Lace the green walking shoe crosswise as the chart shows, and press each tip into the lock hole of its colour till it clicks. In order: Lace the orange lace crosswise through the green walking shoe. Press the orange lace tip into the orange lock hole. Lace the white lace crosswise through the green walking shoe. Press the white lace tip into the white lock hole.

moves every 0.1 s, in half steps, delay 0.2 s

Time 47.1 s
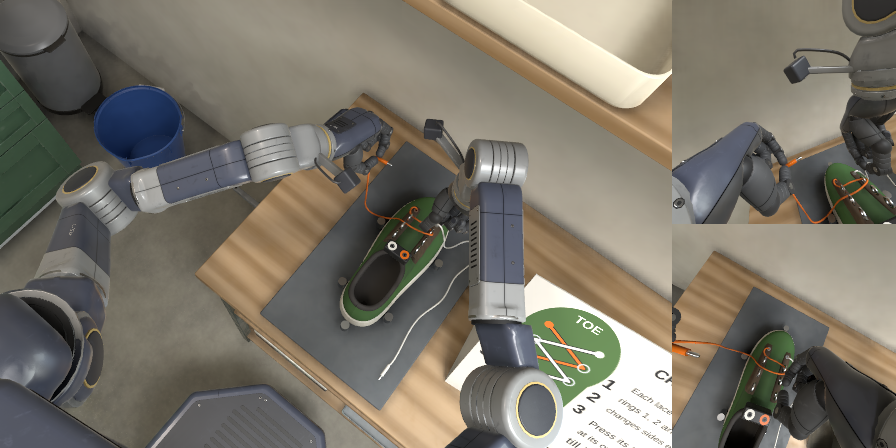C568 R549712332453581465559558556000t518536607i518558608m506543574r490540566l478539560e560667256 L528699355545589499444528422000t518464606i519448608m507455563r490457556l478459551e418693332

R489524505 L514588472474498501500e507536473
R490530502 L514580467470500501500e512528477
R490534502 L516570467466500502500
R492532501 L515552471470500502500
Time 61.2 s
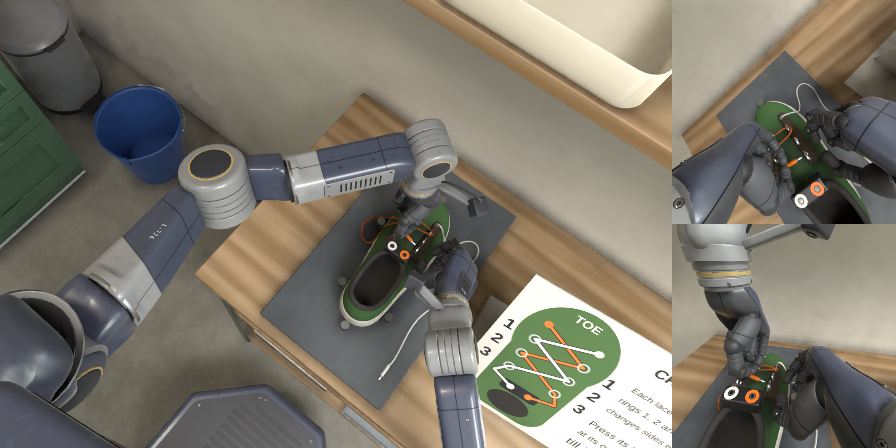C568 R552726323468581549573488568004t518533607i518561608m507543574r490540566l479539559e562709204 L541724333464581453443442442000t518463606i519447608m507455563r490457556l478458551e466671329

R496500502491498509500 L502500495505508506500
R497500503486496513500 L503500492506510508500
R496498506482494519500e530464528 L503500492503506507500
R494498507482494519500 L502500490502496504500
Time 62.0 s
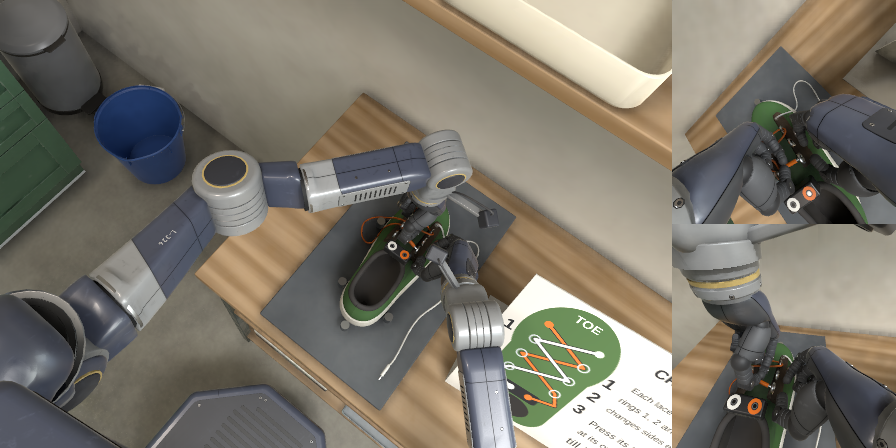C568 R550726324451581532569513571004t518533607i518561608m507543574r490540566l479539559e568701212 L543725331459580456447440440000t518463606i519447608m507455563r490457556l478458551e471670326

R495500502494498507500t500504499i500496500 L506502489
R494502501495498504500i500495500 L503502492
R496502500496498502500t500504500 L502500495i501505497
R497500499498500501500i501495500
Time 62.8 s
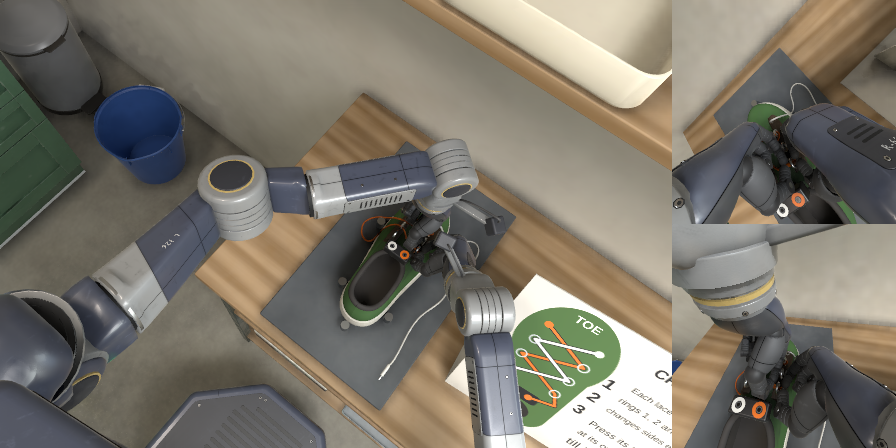C568 R549727325445579525566523571000t518537607i519553608m507543574r490540566l479539559e569698216 L545725328460580456449440439000t518463606i520447608m507455563r490457556l478458551e473670324

Rt500503499i500499499m500500497r500500497 Lt500497498i500502498m500500502r500501502l500501501
Rm500500497l500500497 Lt500501499i499496499m500502507r500501504l501503503
Rt500503499i500498500m500500497r500500497 Lt500504501i499492500m499500508r500502508l501502507
Ri500497499m500500497r500500497l501501498 Lt500505501i499492500m499500506
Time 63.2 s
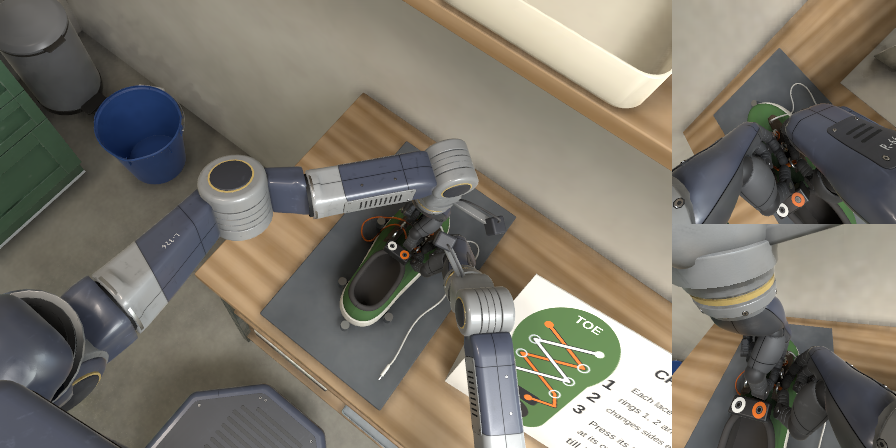C568 R549727325445579525566523571000t518537606i519553607m507544571r490540563l478540557e569698216 L545725328460580456449440439000t518463606i519447608m507456566r490458558l478460552e473670324

Rm500500497l501501498 Lm500499504l500500504
Rt501503499m500500497r500501498l500501498 Lm500500502r500500502
Ri501497498m500500497r500501498l500500498 Li499498500m500500502r500500502l500500501
Li499498501
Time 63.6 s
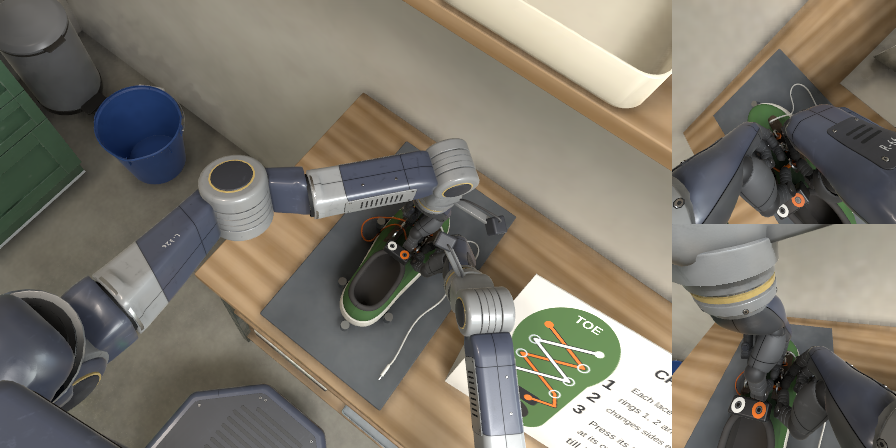C568 R549727325445579525566523571000t517537606i519552608m507544568r490540561l479540555e569698216 L545725328460580456448440439004t518466606i518440607m506456572r490460564l478461558e473670324

Rt500504499i501496498r500501498l500500499 Lt500502501
Rt500504498m500501499 Lm500501501
R500498496503500501500r500501499l500501499 L497498499
R504500494504498505500r500501499 L498496501t500502500
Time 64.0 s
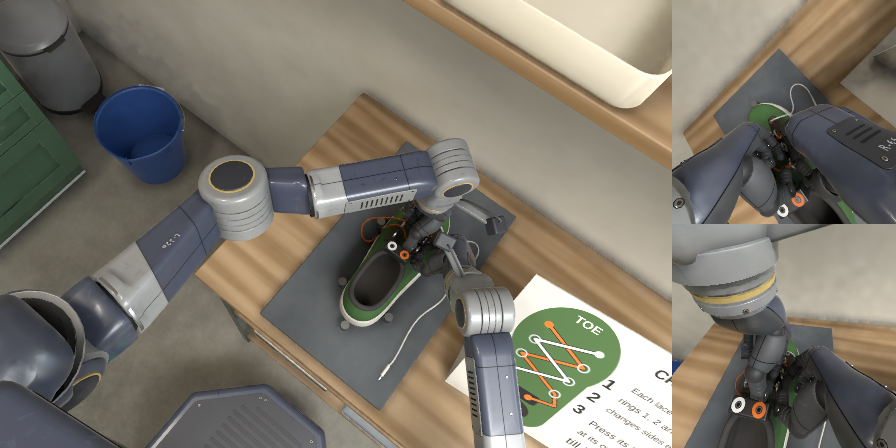C568 R549727325445579525566523571000t518537606i519553608m507544566r490541558l478541553e569698216 L545725328460580456448440439005t518467606i518438608m506456574r490460566l478461559e473670324

R508500490507498506500m500500499 L499494503
R511500486508498507500 L502490504t500500499i500501500
R509500487 L503486503t500499500
R509500487r500500499l501500499 L502484504
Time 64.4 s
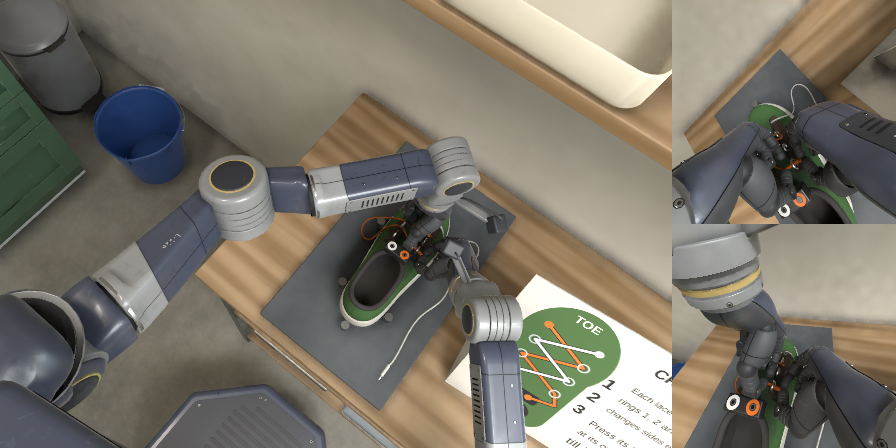C568 R550727323441576528564523573000t518537606i519552608m507545564r490542557l478541552e568701212 L545724329460580456448440439006t517469606i518438608m506457574r490460566l478461559e474669323

R504500485497506499500i501495497m500500499 L501482506
R501498487495512498500l500500499 L501480508
R498496490494510496500t500505498 L501482506
R498496495494508496500r499501499 L497488503
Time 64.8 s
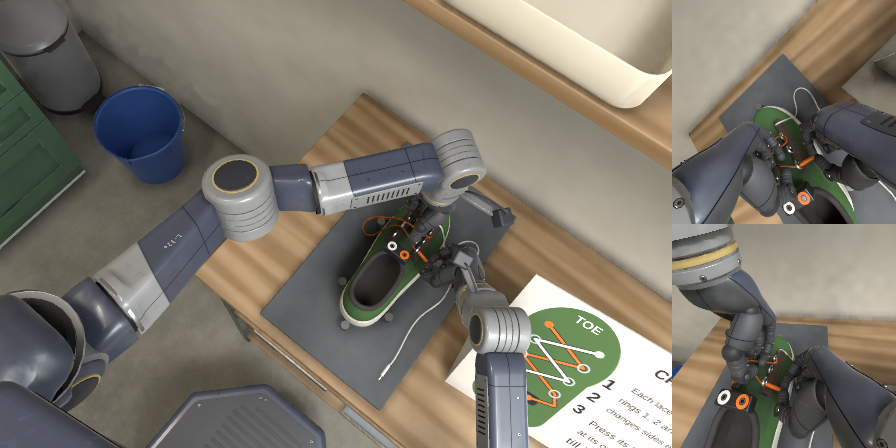C568 R552727320442576529566524571000t518537606i520552608m507545564r490542557l479541552e568702209 L546721330460580456448440439005t518468606i518439608m506457574r490460566l478461559e475668323

hold
R497500499
hold
hold
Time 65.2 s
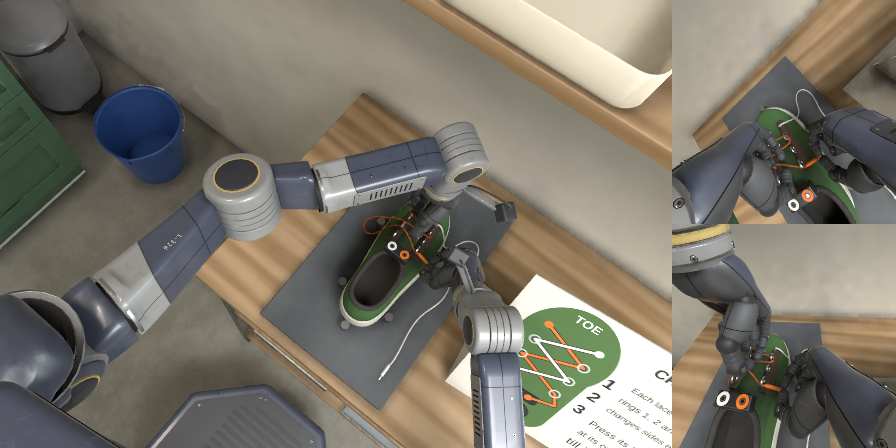C568 R552727320445578530570524567000t517538606i520552608m507545563r489543556l478542551e568701210 L546719331460580456448440439005t518468606i518439608m506457574r490460566l478461559e476666322

hold
R497498499t501505497m500501499
Ri500494496 L497498499
hold
R501498497t501505498
R505498496
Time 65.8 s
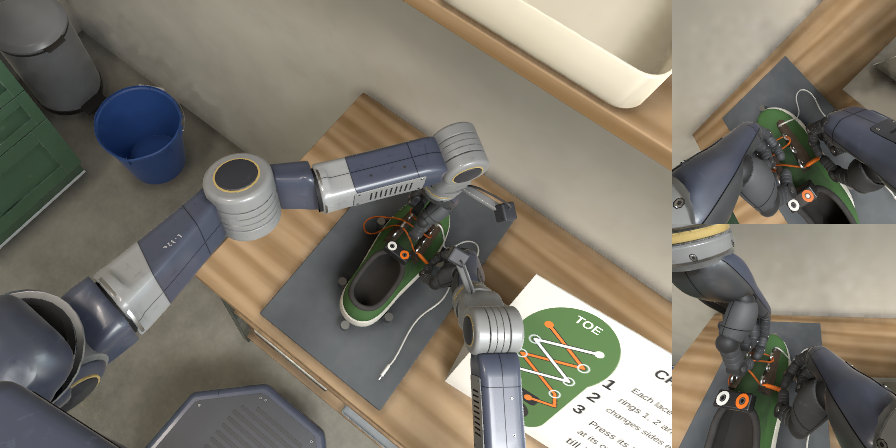C568 R552727320445578530570525567000t517537606i519552608m507545562r489543556l478542551e568701210 L547719331460580456448440439005t518468606i518439608m506457574r490460566l478461559e476666322

R507498492 L497496499
R509496487 L497494499
R508492479499500498500e506494484 L495492498
R507486471498502496500 L494492496
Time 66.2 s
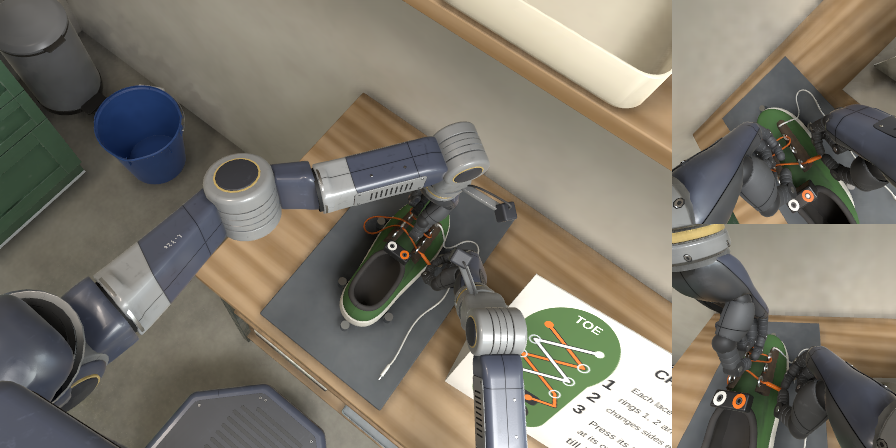C568 R553727319445578530570525567000t518537607i519552608m507545562r489543556l478542551e568701209 L547719331460580456448440439005t518468606i518439608m506457574r490460566l478461559e476666322

R505470454495506489500 L489486496499496498500
R503452439492508482500 L487480495501494497500
R501438429487510475500 L484476494501494497500
R500432421484512474500e530452480 L484474494500494496500
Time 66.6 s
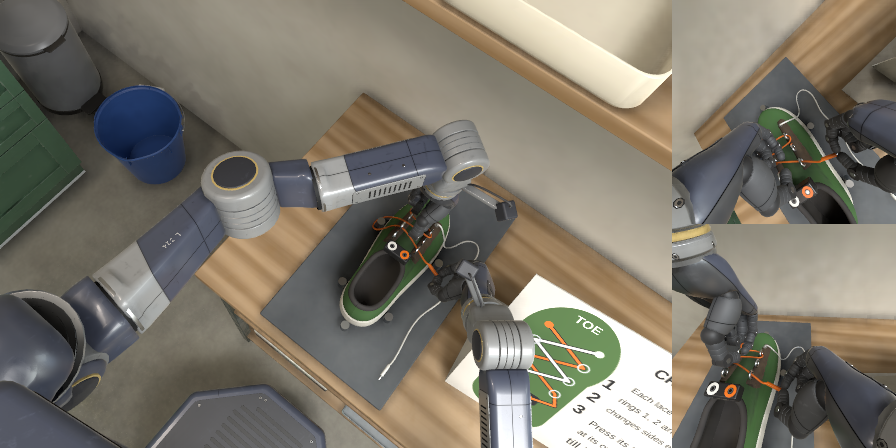C568 R556724312448580530573523565000t518537607i519552608m507545562r489543556l478542551e569700204 L546717331461580455449440438005t518468606i518439608m506457574r490460566l478461559e475666324

R501430419485512472500e532444483 L482472495498494496500
R501432420485512472500e530440489 L481472493499494498500
R500432421483514472500 L483474492499492498500
R500432421484514474500 L484474494500492496500
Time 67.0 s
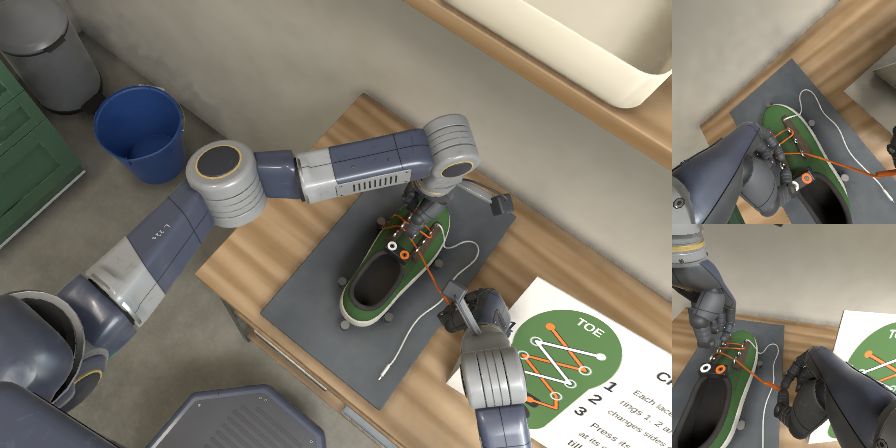C568 R557708293471592524583512555000t518537607i519552608m507545562r489543556l478542551e576688197 L543711330465581453451442435005t518468606i518439608m506457574r490460566l478461559e469665328

R499434430487512477500e526416495 L484474494500494496500
R497440444491510480500e528398485 L484476494499494498500
R494456481500504491500e517422490 L485480491499492498500
R490478518511496504500e502476499 L488486492501492497500
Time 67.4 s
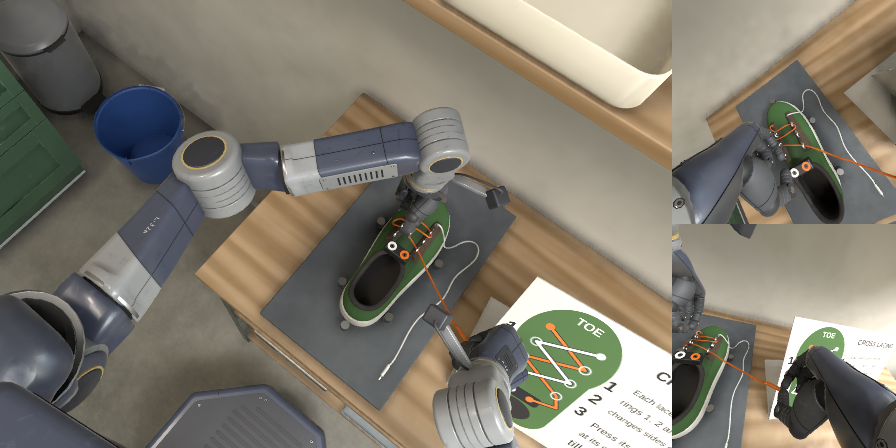C568 R559696278488598518588502547000t518537607i519552608m507545562r489543556l478542551e581676196 L540706328470582452452443433005t518468606i518439608m506457574r490460566l478461559e466665330

R486504552517488512500e496524506 L492492493500494496500
R481526574521482517500e491556513 L493498490498494496500
R477540585523480518500e482578519 L493500490499492498500
R477544589523478518500 L495498489499492498500
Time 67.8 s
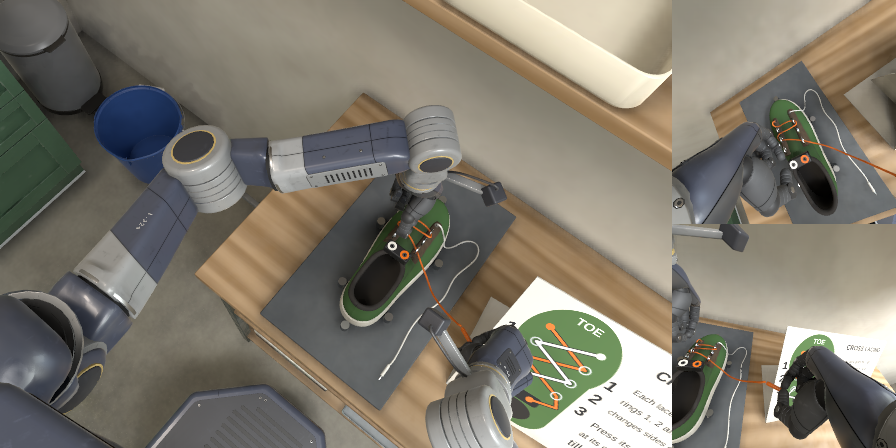C568 R557691281488596524588499548000t518537607i519552608m507545562r489543556l478542551e582669196 L538703326474583451455445430005t518468606i518439608m506457574r490460566l478461559e463665332

R477546589523476518500 L495498489500494496500
R476544588523478518500 L494498487500494496500
R476536579521480517500 L495498489501494497500
R475530566517484512500e483534525 L496500491499494498500e496498502
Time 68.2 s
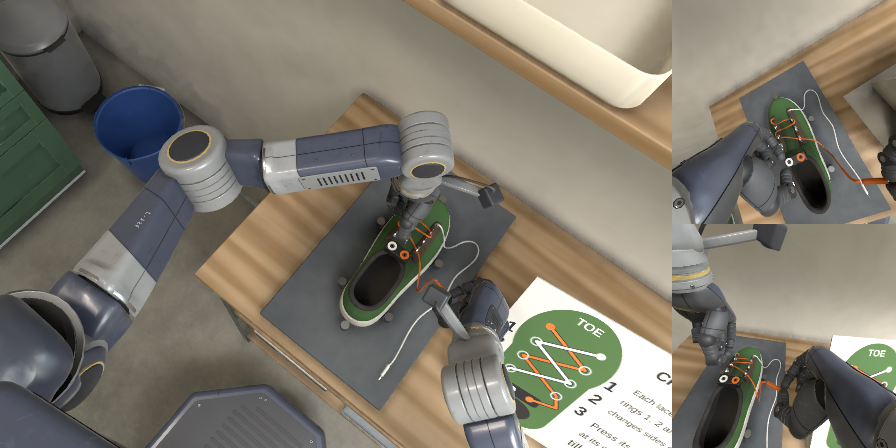C568 R551702303467587536577502564000t518537607i519552608m507545562r489543556l478542551e576688201 L538703324480584449458446428005t518468606i518439608m506457574r490460566l478461559e460667333

R479516545512492508500e490518522 L499500492
R483504525508496503500 L500500496
R489500509 L500500496
hold
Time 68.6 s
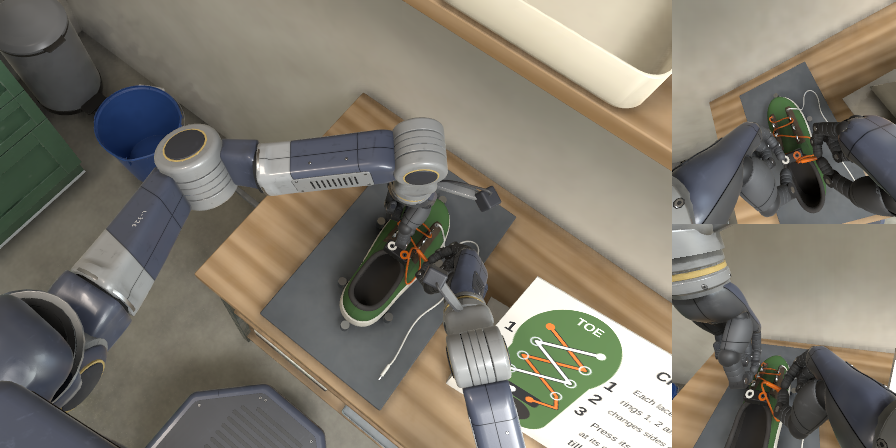C568 R547707315457580541570502571000t518537607i519552608m507545562r489543556l478542551e574692205 L538703322482584448460446426005t518468606i518439608m506457574r490460566l478461559e460667333

hold
hold
L503500497503506503500
L507502492507514506500
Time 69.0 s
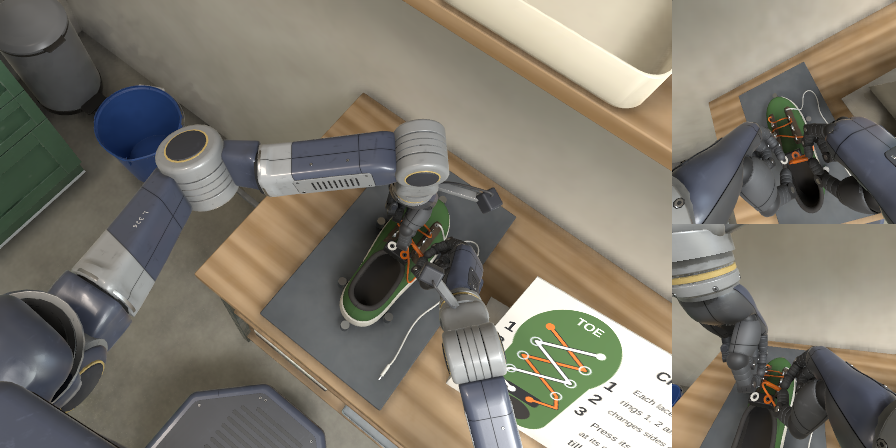C568 R546707317456580542570501572000t518537607i519552608m507545562r489543556l478542551e574693206 L538703322482584448460446426005t518468606i518439608m506457574r490460566l478461559e460667333

L510504489508520507500
L512504488508522507500t500497500i501505500
L508504490504514505500t500496500
L501504493t500496500i501506500
